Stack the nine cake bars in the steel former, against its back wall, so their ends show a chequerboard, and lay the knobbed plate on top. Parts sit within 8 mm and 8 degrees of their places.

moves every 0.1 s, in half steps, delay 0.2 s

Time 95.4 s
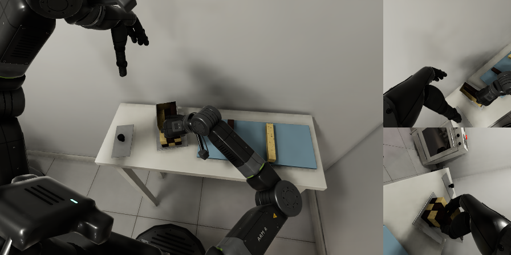C556 R468669360493585553401498489025t514528624i524567625m507567626r490542556l478542551e544657289 L455578357500600500471500404096t515512623i521394624m504394625r487393622l472396602e384574325

Rt501497500i500501500m500501500r500499502l500499501
R499496498r500499506l501498505
Rl500499504
Rm500499500l501498504
R499488494r500500502l501498503
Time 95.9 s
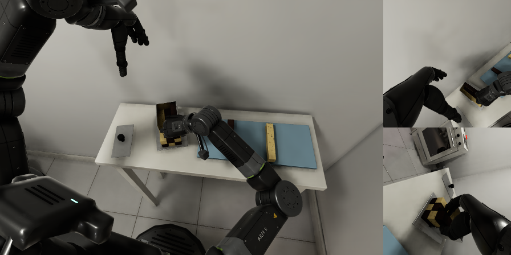C556 R468668359493585553401498489032t515524624i524570625m506571626r490541559l478541553e544657289 L455578357500600499471500404096t515512623i521394624m504394625r487393622l472396602e384574325

R500472487r500500502l501499503
R510456475500502500500t500501500i500499500r500499503l500501503
R532448465500506500500r500500502l500500501e529470477
R560462463499512498500r500500502l500500501e543474455
R582490468497518499500
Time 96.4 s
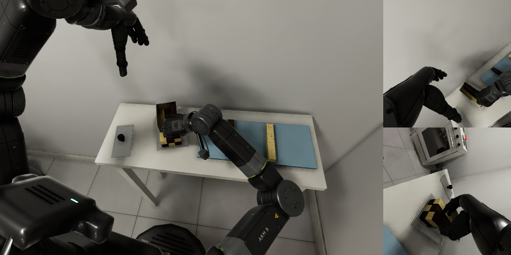C556 R469664357493585553401498490031t515524624i524570625m506570625r490540564l479539558e546654289 L455578357500600499471500404096t515512623i521394624m504394625r487393622l472396602e384574325

R597514472496522500500
R603522475496522500500
R603524475496522497500
R600526477496522497500
R597530476496518497500
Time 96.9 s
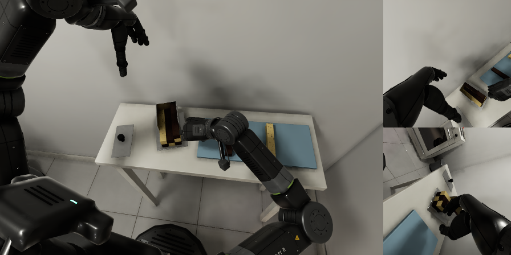C556 R490662349501586552400499505030t515524624i524569625m506570625r490540566l478539559e557652273 L455578357500600499471500404096t515512623i521394624m504394625r487393622l472396602e384574325

R589532478
R574530483
R549522488
R525512492
R512504497
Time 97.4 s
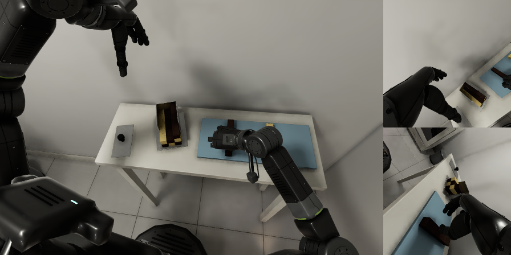C556 R514670344508587549401500517030t515524624i524569625m506570625r490540566l478539559e564652254 L456578357500600500471500404096t515512623i521394624m504394625r487393622l472396602e383574325

R504500498
hold
hold
hold
R497504499
R497510499
